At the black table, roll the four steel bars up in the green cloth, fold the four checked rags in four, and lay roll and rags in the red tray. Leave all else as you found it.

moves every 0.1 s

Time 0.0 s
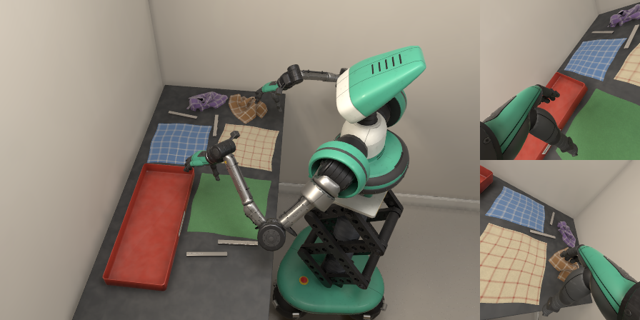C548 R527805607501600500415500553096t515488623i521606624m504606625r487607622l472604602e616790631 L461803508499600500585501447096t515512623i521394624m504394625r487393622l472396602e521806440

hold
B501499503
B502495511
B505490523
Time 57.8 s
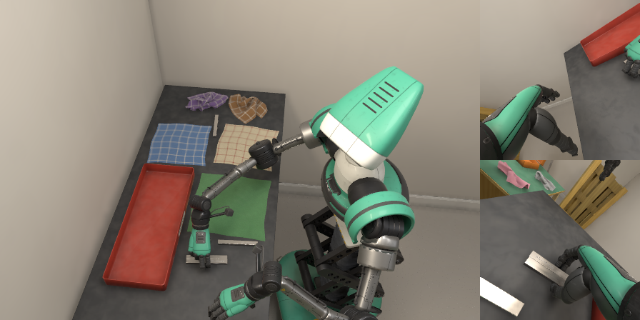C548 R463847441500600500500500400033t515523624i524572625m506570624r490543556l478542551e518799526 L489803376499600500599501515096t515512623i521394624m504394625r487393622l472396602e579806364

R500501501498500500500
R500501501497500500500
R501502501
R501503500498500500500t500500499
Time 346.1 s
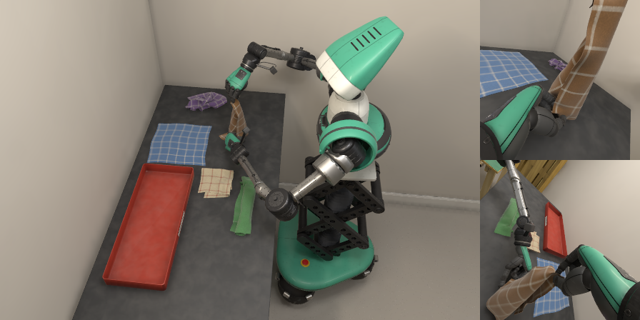C548 R489786594473596503449488415000t516540623i517555624m507545563r489543556l478542551e563784664 L497837590548553570583500444000t516459622i517445623m507455563r490458557l478459551e531801467

Lt501493498r500499499l500499499
Lr500499499
Lt501492498
Li501508497
hold
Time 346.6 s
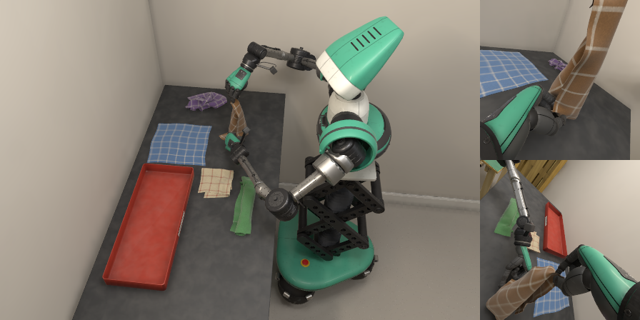C548 R489786594473596503449488415000t516540623i517555624m507545563r489543556l478542551e563784664 L497837590548553570583500444000t515458622i516445624m507455563r490457556l478458551e531801467

Lt501492497
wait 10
R500500500500501500500 L499498499
R499500502499502500500 L499496497
R498500504498504499500 L497493492499499501500
R497500506497506499500 L496492489498498502500
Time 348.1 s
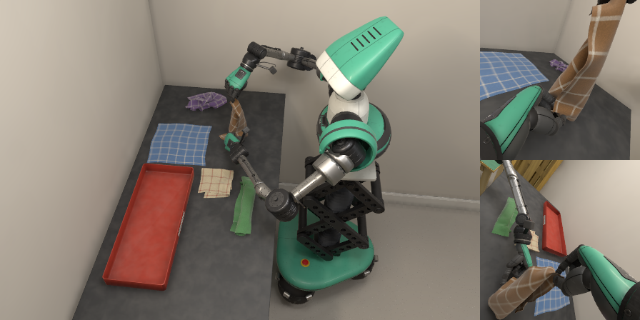C548 R488786595474597502445487417000t516540623i517555624m507545563r489543556l478542551e563784665 L496835588546554570583500445000t515458622i516445624m507455563r490457556l478458551e531800466

R497500507496507499500 L494489486498498502500
R497500508495508498500 L493488484498498501500
R496501509495508498500 L493487483497498501500
R495501509495508498500 L494487484497498501500
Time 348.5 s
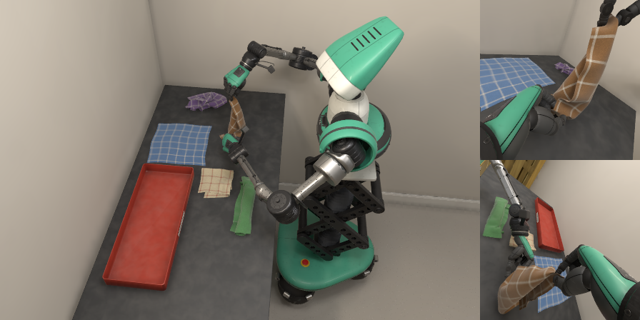C548 R487786598476597499436483425000t516540623i517555624m507545563r489543556l478542551e566785666 L493831582543558570585500447000t515458622i516445624m507455563r490457556l478458551e532796461

R495501509495508498500 L494487484497498502500
R496500509495509498500 L493487484497497502500
R496501509495509498500 L492486484497497502500
R495501508495509499500 L491484486497497502500
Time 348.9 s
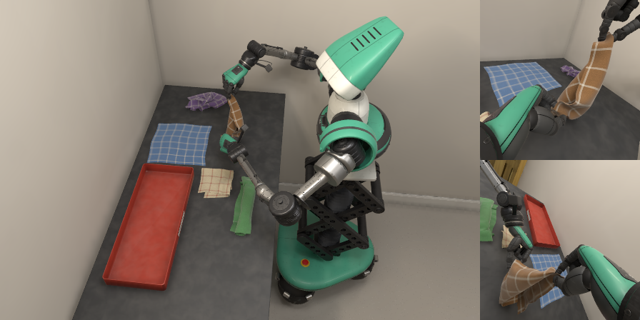C548 R485787601479598494427480434000t516540623i517555624m507545563r489543556l478542551e568785667 L490826575539561569587500451000t515458622i516445624m507455563r490457556l478458551e533791456

R493502509495510499500 L490481488497498503500e499485492
R493502510495511499500 L487479489496497504500
R492502510496511499500 L487477491496497504500
R492502510496511499500 L486477492495497504500
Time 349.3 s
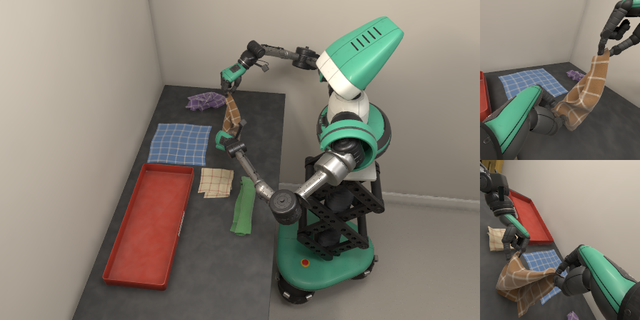C548 R482788605479597491418477447000t516540623i517555624m507545563r489543556l478542551e570785668 L485817571533567567589502455000t515458622i516445624m507455563r490457556l478458551e532786453

R492503510496511499500 L486476492495497505500
R492503510496511499500 L485475492495497505500
R491503510496511499500 L485475492496497505500
R491503510496512499500 L485476492496497505500
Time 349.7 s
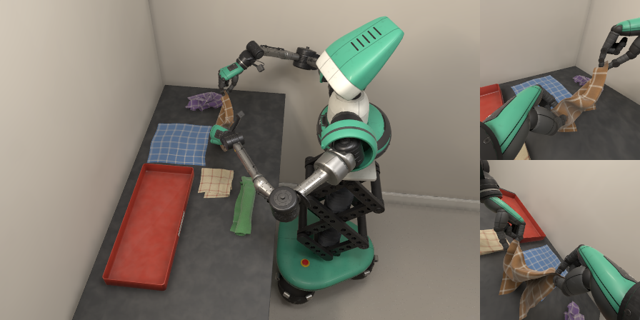C548 R478789609479597489411476462000t516540623i517555624m507545563r489543556l478542551e571786668 L479808568525573564591505458000t515458622i516445624m507455563r490457556l478458551e531781453

R491503510496512499500 L486476492495496505500
R492503510496511499500 L486476492495496505500
R492503509496511499500 L486476494495496505500
R492503508496512500500 L486477495495496505500e495485503
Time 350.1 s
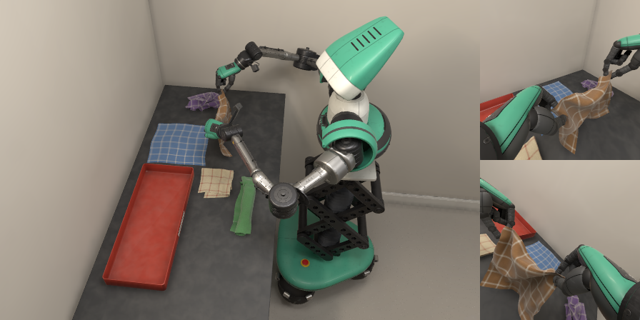C548 R475790613478597486406476478000t515540623i517555624m507545563r489543556l478542551e571787668 L473799565517578560592509463000t516458622i516445624m507455563r490457556l478458551e530776453

R492503507496513500500 L486476498495495506500
R492503507496513501500 L487476499495494507500
R493503507497514501500 L488477501495494507500
R493503507497514501500 L488477501495494507500
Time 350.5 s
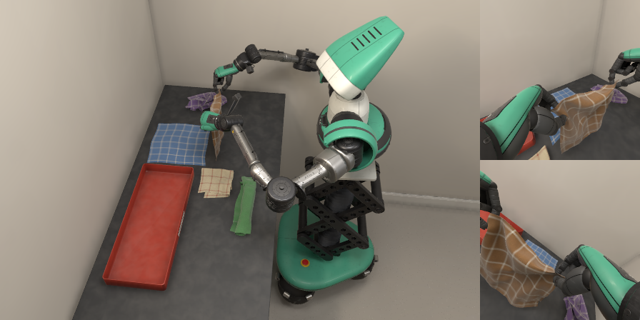C548 R472792615475596486403474497000t515540623i517555624m507545563r489543556l478542551e571788667 L467790564505583555594515469000t516458622i516445624m507455563r490457556l478458551e527771455

R493503506497512500500 L488479501495495507500
R494503505497510500500 L490482501495495506500
R496501503498508500500 L492487501497496504500
R497501502499506500500 L495491501498497503500
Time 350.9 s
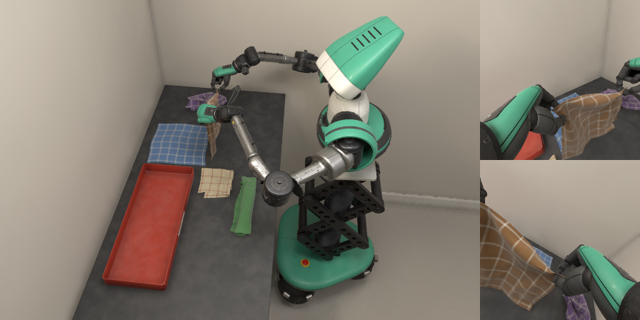C548 R469793617473595486404474511000t515540623i517555624m507545563r489543556l478542551e570789666 L463784565496586551594520474000t516458622i516445624m507455563r490457556l478458551e525768458

L498496500
hold
L500499500
hold
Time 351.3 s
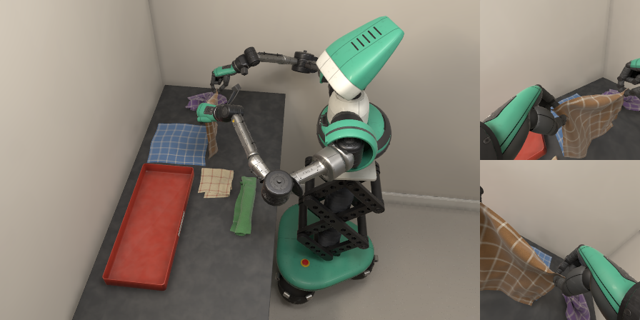C548 R469793617473595486404474512000t515540623i517555624m507545563r489543556l478542551e569789666 L462783564494586550594521475000t516458622i516445624m507455563r490457556l478458551e524767459

hold
hold
hold
hold
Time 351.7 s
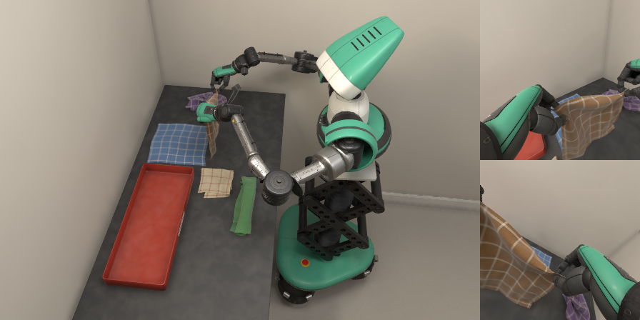C548 R469793617473595486404474512000t515540623i517555624m507545563r489543556l478542551e569789666 L462783565494586550594521475000t516458622i516445624m507455563r490457556l478458551e524767459

hold
hold
hold
hold
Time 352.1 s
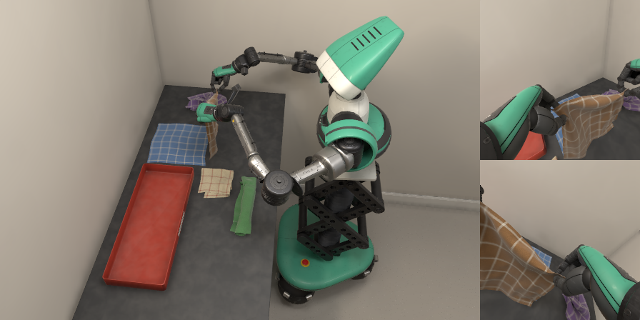C548 R469793617473595486404474512000t515540623i517555624m507545563r489543556l478542551e569789666 L462783565494586550594521475000t516458622i516445624m507455563r490457556l478458551e524767459

hold
hold
hold
hold
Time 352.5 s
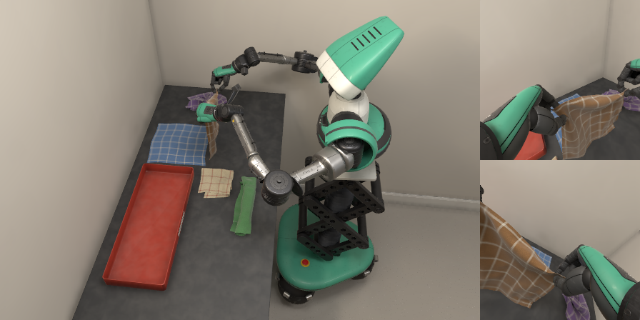C548 R469793617473595486404474512000t515540623i517555624m507545563r489543556l478542551e569789666 L462783565494586550594521475000t516458622i516445624m507455563r490457556l478458551e524767459

hold
hold
R500501500 L500501499
R499503500 L499503499499499500500
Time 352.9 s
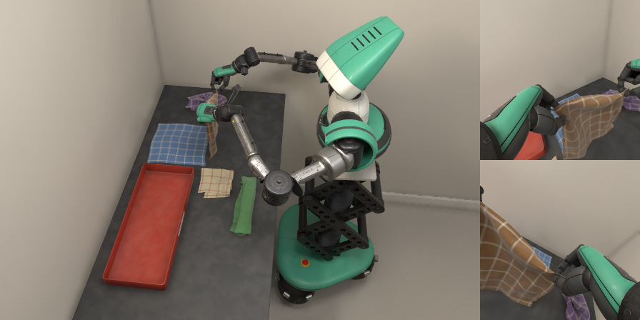C548 R469793617473595486404474512000t515540623i517555624m507545563r489543556l478542551e569789666 L462783564494586550594521475000t516458622i516445624m507455563r490457556l478458551e524767459

R498507500500500499500 L498507500498498499500
R497510500500500498500 L497511501497498499500
R498513500499500497500 L498514500496498498500
R500515500499500497500 L501516499496497498500
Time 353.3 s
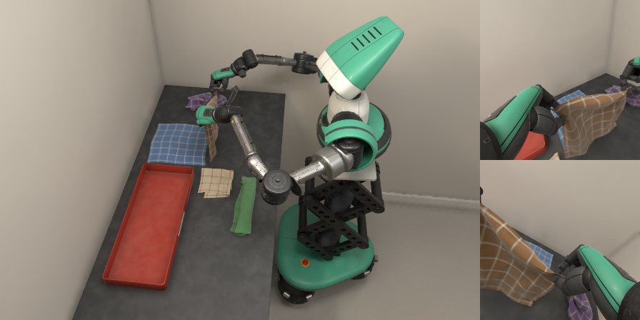C548 R468797617476596485403477512000t515540623i517555624m507545563r489543556l478542551e569790665 L461788564495589546596518477000t516458622i516445624m507455563r490457556l478458551e524768460

R505516500500500497500e505500503 L506517499497497498500e500500500
R509516499500500497500 L512518499497498498500
R512516499500500497500 L515518498497498498500
R514517498499500497500 L516519498497498498500
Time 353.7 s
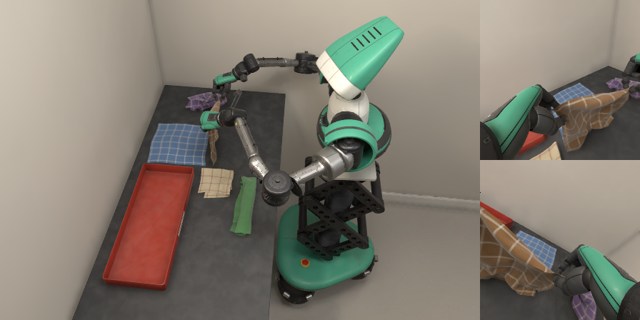C548 R472804617480597485403481512000t515540623i517555624m507545563r489543556l478542551e571791667 L466795563496591542597514479000t516458622i516445624m507455563r490457556l478458551e524769460

R515518498499500497500 L516520498497499498500
R515518498499500496500 L517520499497499498500
R515518499500499496500 L518520498497499497500
R516518498500499496500 L519520498497498497500
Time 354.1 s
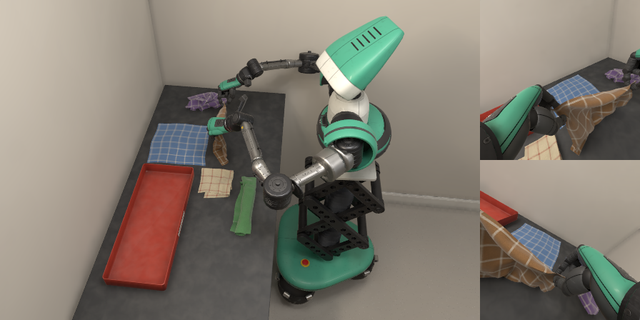C548 R478812616484598484402486512000t515540623i517555624m507545563r489543556l478542551e576792668 L473804563498592538598510480000t516458622i516445624m507455563r490457556l478458551e525771458

R517518498500499496500 L520521497498498497500
R517518497499499496500 L521521498498499498500
R517518498500498496500 L521522498497499498500
R517518498500498496500 L521521498497499498500e502504498
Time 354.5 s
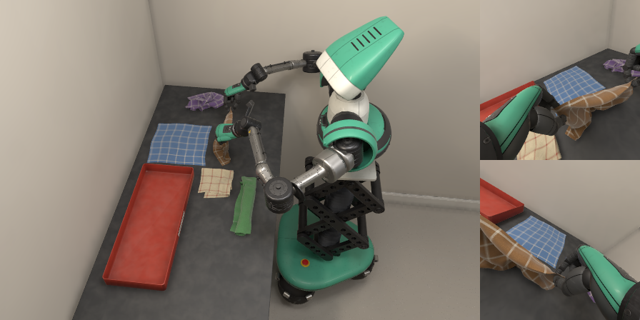C548 R485819615490598484401491510000t515540623i517555624m507545563r489543556l478542551e581792670 L481812562500594535598507482000t516458622i516445624m507455563r490457556l478458551e526774457

R518518498500498495500 L521523498497499497500e502504498
R518518498499498495500 L521522498498499497500
R519518500499498496500 L523521499498499497500
R520519502499499496500 L524521500497498498500
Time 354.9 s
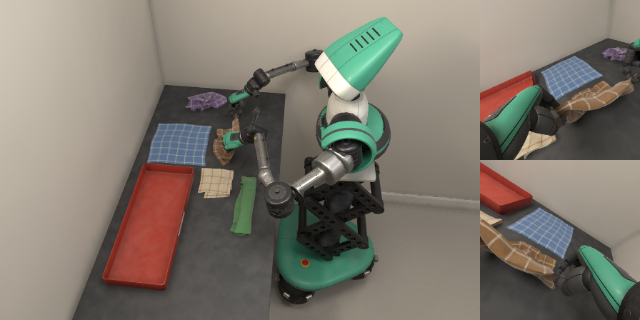C548 R491827612496599483400498507000t515540623i517555624m507545563r489543556l478542551e585791671 L488822559503594533599502484000t516458622i516445624m507455563r490457556l478458551e528777456

R521518503499499496500 L525520501497498498500
R501496505500500501500 L501494505500501500500 B500500500
B500500500
R499494506500500502500 L493486506500501502500
